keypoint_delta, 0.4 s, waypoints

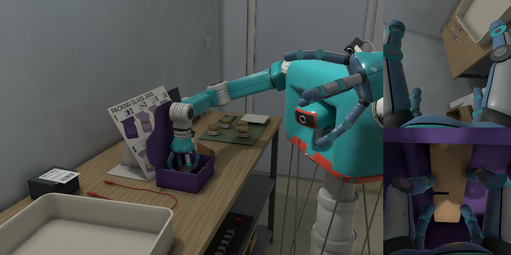R -48 544 1140, -2 100 0, 39 1 -92, 54, tips 0 -30 124, 41 0 123, 0 38 123, -35 0 123. L 179 137 528, -92 37 12, 25 32 91, 126, tips 0 73 123, 73 0 123, 0 -73 123, -73 0 123. Base. Camera 584, -1 32 95, 100 3 0

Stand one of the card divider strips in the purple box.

R505441506512501488496500513t500512496i484500497m500484496r515500496 L500500500
